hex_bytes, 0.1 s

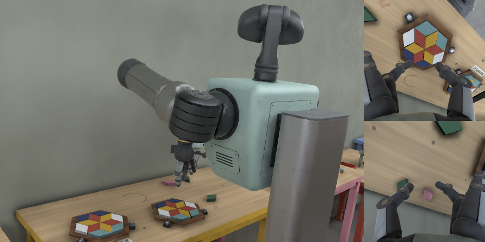R 102 537 1560, 0 100 0, -31 0 -95, 46, tips 0 -33 145, 23 100 131, 0 31 147, -23 101 131. L 46 500 1294, -1 100 -1, -30 -1 -95, 47, tips 0 33 145, 23 -102 130, 0 -32 147, -23 -101 131. Base. Camera 646, 2 20 98, 100 -10 0

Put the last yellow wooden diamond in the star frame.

done
